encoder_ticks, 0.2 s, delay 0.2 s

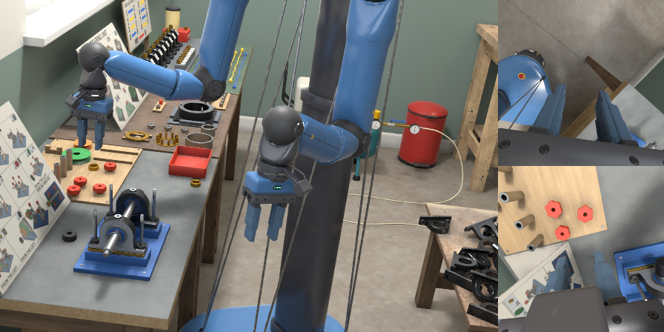R joints 17 3 110 0 -110 127, 435 -324 160, 4 -2 -100, -59 81 -4, 33. L joints 10 -4 120 0 -108 -119, 419 277 179, 14 2 -99, 94 -32 12, 40. Torso joints 781. Base. Camera 1267 1032 832, -66 -63 -41, -72 69 9
2238,2078,3295,2042,799,3491,33,2166,2005,3414,2051,815,693,40,781,0,0,2048

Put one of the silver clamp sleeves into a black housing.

2420,2228,3010,2250,908,3195,33,2167,2005,3414,2051,815,692,40,781,0,0,2048
